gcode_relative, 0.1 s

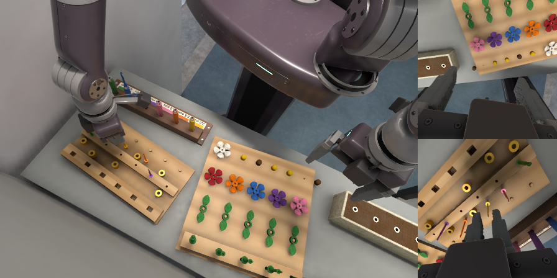R 442 -104 108, -1 -1 -100, -32 -95 1, 18. L 208 313 246, 0 1 -100, 0 -100 -1, 94. Base. Camera 499 199 663, -36 -23 -91, -70 71 10

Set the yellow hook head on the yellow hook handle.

T1 G91 G1 X-0.6 Y-0.2 Z-6.2
